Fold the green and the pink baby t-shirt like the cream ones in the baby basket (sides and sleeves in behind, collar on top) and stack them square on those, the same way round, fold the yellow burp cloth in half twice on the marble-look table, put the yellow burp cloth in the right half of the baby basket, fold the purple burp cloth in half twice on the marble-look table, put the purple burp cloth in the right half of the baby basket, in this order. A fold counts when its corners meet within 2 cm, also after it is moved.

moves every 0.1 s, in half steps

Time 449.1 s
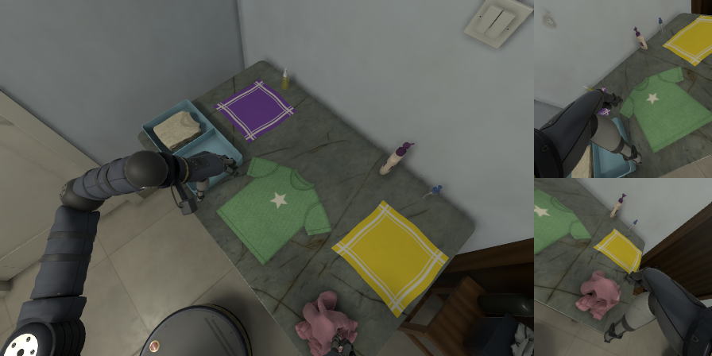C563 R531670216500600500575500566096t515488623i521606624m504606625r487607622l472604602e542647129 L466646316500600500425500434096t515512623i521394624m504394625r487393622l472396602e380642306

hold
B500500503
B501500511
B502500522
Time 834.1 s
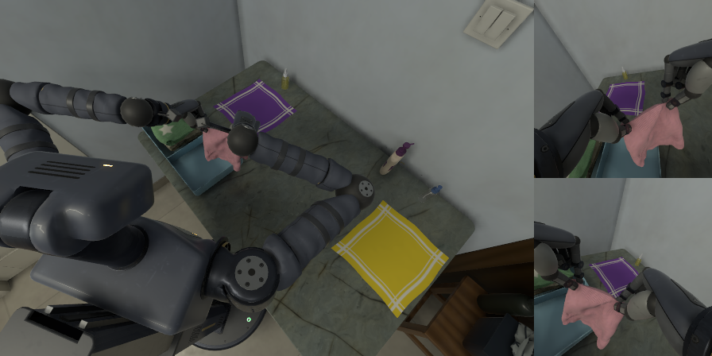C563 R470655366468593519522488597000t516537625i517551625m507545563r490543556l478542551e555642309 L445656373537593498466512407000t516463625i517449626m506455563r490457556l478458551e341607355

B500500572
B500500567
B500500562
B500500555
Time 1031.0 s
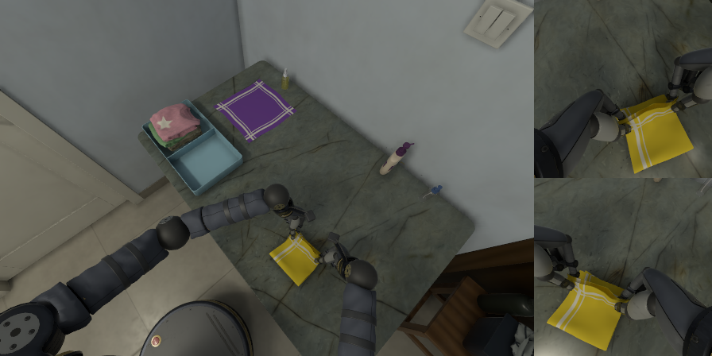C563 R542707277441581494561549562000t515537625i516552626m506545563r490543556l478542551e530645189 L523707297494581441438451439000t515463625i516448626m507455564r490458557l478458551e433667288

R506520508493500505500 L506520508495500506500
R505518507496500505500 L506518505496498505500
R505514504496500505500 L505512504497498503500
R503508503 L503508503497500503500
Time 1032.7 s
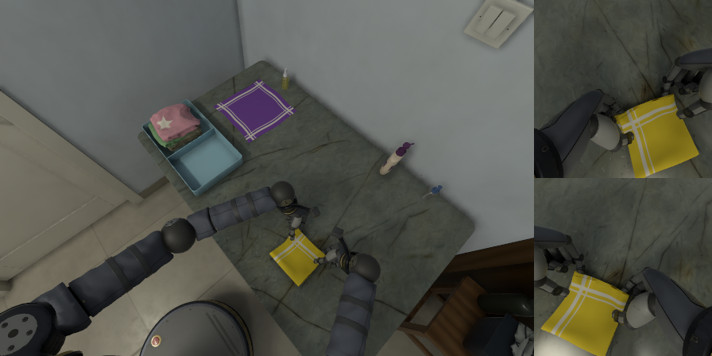C563 R543710279438578490559554560020t515522624i515571626m506543573r490541563l478539557e523647198 L524710298491578438441445441020t515478624i515429625m507457574r490460563l478460557e438664286

Rr500500502l500500502 Lr500500502
R500498500r500500502 L500498500r500500502l501500501
hold
Rl501500501
R500500500r500499501 Ll500501501
hold
R502498501 L502498501501500498500
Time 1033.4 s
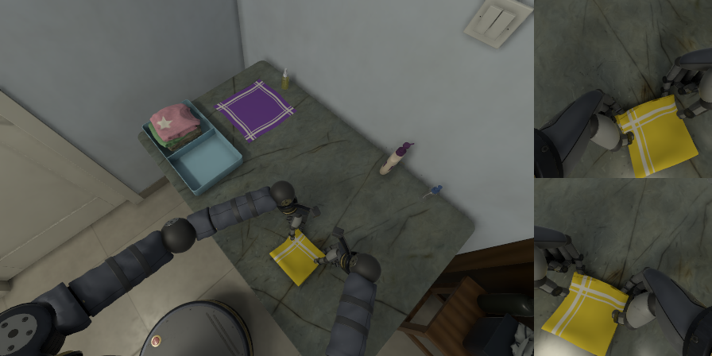C563 R544710279438578491559554560020t515522624i515571626m507543574r490540566l479539559e523646198 L524710298491578438441445441020t515477624i515429625m507457574r490460566l479461559e438664286

R503496503501500498500 L503496503503500497500
R505494504505500497500 L505494504507500495500
R506494505507500495500 L506492505508500494500
R507492504506500492500 L506490505506500492500
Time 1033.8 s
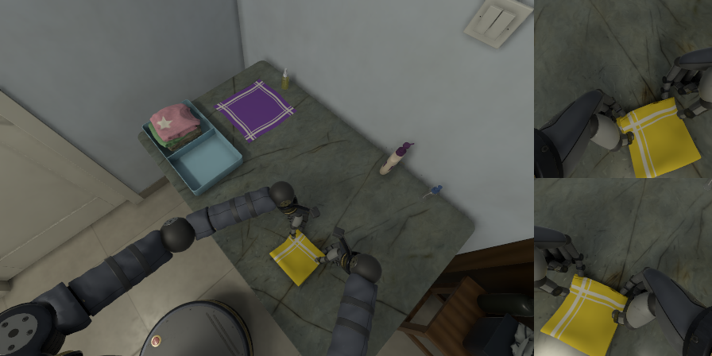C563 R545709280440579493560551561020t515522624i515571626m507543574r490540566l479539559e524646197 L525709299494580441439450439020t515477624i515429625m507457574r490460566l478461560e437664286

R508488506508500491500 L508490506506500492500
R508488506509500492500 L508488506509500492500
R508488506509500492500e514488480 L508488506511500491500
R508486506511500491500 L506488505509500489500
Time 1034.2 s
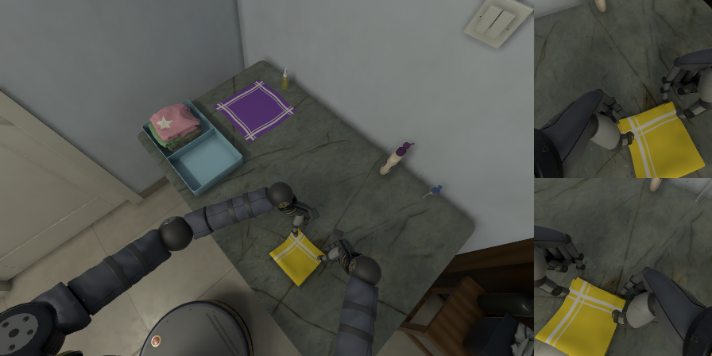C563 R547707281445584498563543564020t515522624i515571626m507543574r490540566l479539559e528644192 L527706301499584446436458436020t515477624i515429625m507457574r490460566l478461560e435665287

R508484506509500489500 L508486506508500491500
R506486505509500489500 L506486505509500492500
R505486504511500491500 L505484504511500491500
R504486501509500492500 L503486503509500489500
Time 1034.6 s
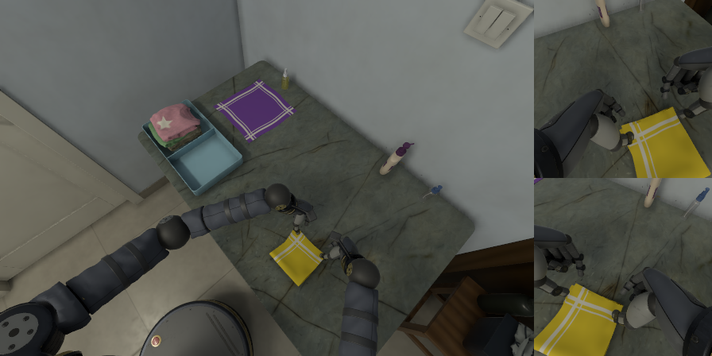C563 R548704283452588504566533567020t515522624i515571626m507543574r490540566l479539559e531643188 L529703302505588453433468433020t515477624i515429625m507457574r490460566l478461560e433666288

R500484500508500491500 L500486500508500491500
R498484499509500489500 L498484499509500492500
R500484497509500489500 L497484500512500492500e481502513
R501484493508500491500 L494484500512500492500
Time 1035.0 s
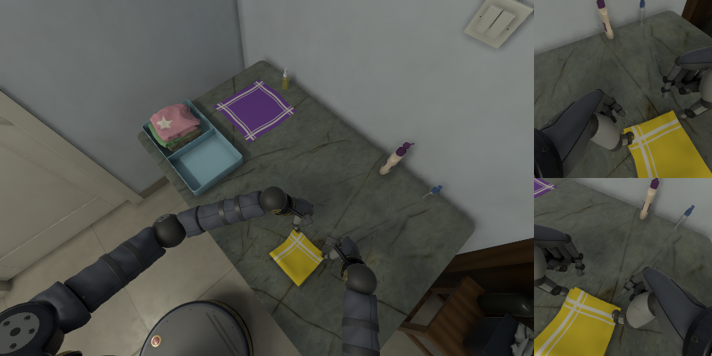C563 R549700283459591510569523569020t515522624i515571626m507543574r490540566l479539559e534641183 L529700303511591460431477431020t515477624i515429625m507457574r490460566l478461560e429668290

R500484494508500491500 L494484500509500492500
R498484493508500491500 L492486501509500492500
R499484492506500490500 L492484501509500492500
R499486492506500490500 L492486501511502493500
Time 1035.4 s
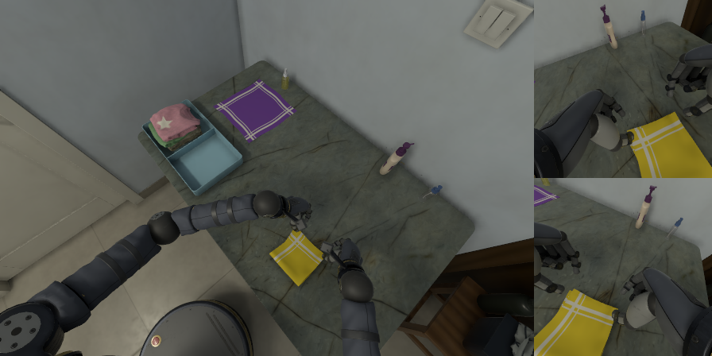C563 R549697281466593515570514570020t515522624i515571626m507543574r490540566l479539559e537638177 L527697303517593467430487429020t515477624i515429625m507457574r490460566l478461560e424669292

R498488490506500492500 L491488498508502494500
R496492492505498494500 L491492498505500497500
R498494496504498495500e505488488 L496494499504500498500
R500496497 L498496499501500498500
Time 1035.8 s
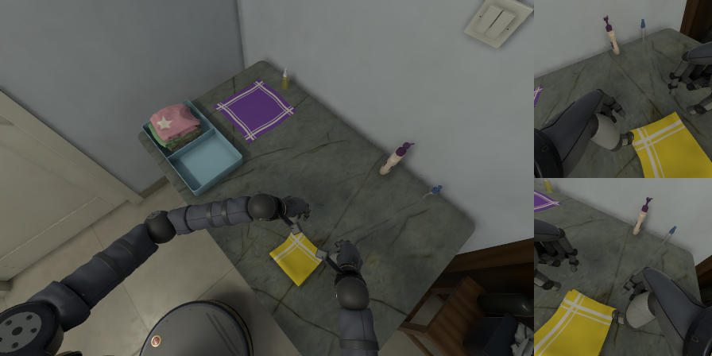C563 R549695280471594519570508571020t515522624i515571626m507543574r490540566l479539559e539636174 L526695303519594472430493429020t515477624i515429625m507457574r490460566l478461560e422671293

hold
hold
hold
R494500495500502500500t500504500i500494500 L503500497500504500500t500495500i500504500
